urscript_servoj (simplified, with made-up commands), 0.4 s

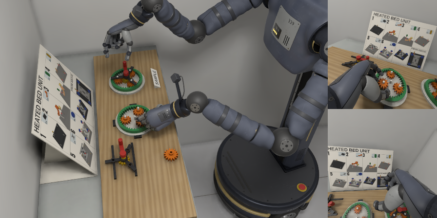R joints 58 3 -16 86 5 -98 58, 700 -124 261, 26 39 -89, 83 -55 0, 38, tips 15 10 124, 15 82 126, 6 44 74, -10 40 66, -21 39 59. L joints 37 19 -39 93 23 -55 78, 652 23 86, 23 -70 -68, -95 -32 0, 27, tips 15 -17 124, 15 -76 125, 7 -43 74, -10 -40 66, -21 -39 59. Torso joints 681. Camera 886 908 1096, -22 -64 -73, -94 34 -1
right: servoj([1.0067, 0.0485, -0.2770, 1.4999, 0.0845, -1.7056, 1.0118])
right: rq_move(155)
right: set_thumb([0.015, 0.010, 0.124])
right: set_index([0.015, 0.082, 0.126])
right: set_middle([0.006, 0.044, 0.074])
right: set_ring([-0.010, 0.040, 0.066])
right: set_little([-0.021, 0.039, 0.059])
left: servoj([0.6423, 0.3258, -0.6806, 1.6214, 0.3948, -0.9597, 1.3621])
left: rq_move(183)
left: set_thumb([0.015, -0.017, 0.124])
left: set_index([0.015, -0.076, 0.125])
left: set_middle([0.007, -0.043, 0.074])
left: set_ring([-0.010, -0.040, 0.066])
left: set_little([-0.021, -0.039, 0.059])
set_torso([0.681])

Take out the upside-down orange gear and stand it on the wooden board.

right: rq_move(156)
right: set_thumb([0.015, 0.011, 0.124])
left: servoj([0.6361, 0.2931, -0.6971, 1.5211, 0.3558, -0.8766, 1.3605])
left: rq_move(200)
left: set_thumb([0.015, -0.022, 0.124])
left: set_index([0.015, -0.071, 0.125])
left: set_little([-0.021, -0.039, 0.060])
